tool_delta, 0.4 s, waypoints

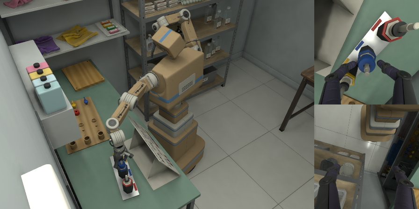R 0 1162 1891, 0 100 0, -68 0 -73, 126, tips 0 -74 146, 0 74 147. L -212 1277 875, 0 100 0, -44 0 -90, 51, tips 0 34 146, 0 -34 147. Base. Camera 1400, 0 68 73, 100 1 0

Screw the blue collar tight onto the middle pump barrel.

R500500500500500500500i500500500 L500500500500501400501t500501500i500499500 B500500500
